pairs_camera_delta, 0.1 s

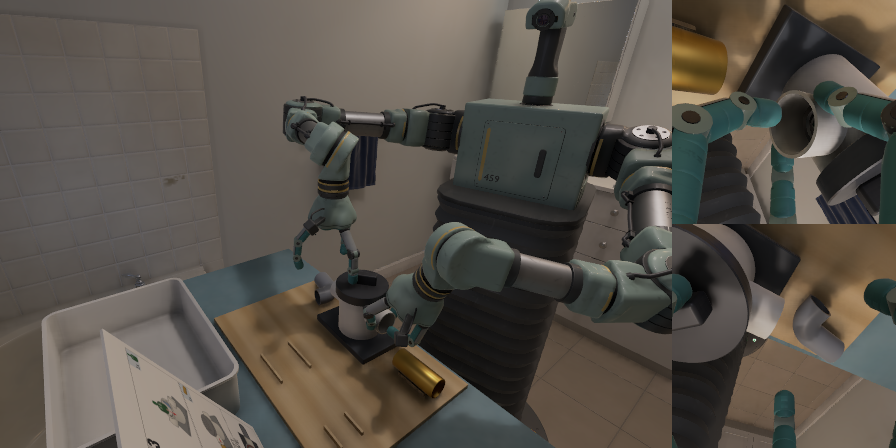R -10 80 756, -3 92 40, -58 -34 74, 119, tips 0 -72 145, 56 33 147, -57 33 146. L 97 191 679, -32 62 71, -95 -18 -27, 33, tips 0 31 146, 9 -5 140, -27 -17 146. Base. Camera 525, 3 -92 -40

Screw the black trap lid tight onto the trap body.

R: position x=+14 y=-10 z=+24 rotation rx=+0.1 ry=+0.0 rz=-0.1 grip=-6 thumb thumb_x=+0 thumb_y=+10 thumb_z=+2 index index_x=+0 index_y=+0 index_z=+0 middle middle_x=+0 middle_y=+0 middle_z=+0 | L: position x=+0 y=+0 z=+0 rotation rx=-0.1 ry=-0.2 rz=-0.2 grip=-15 thumb thumb_x=+1 thumb_y=-17 thumb_z=-6 index index_x=+0 index_y=+0 index_z=+0 middle middle_x=+12 middle_y=+21 middle_z=-8 | base forward=+0 left=+0 turn_left=+0.0
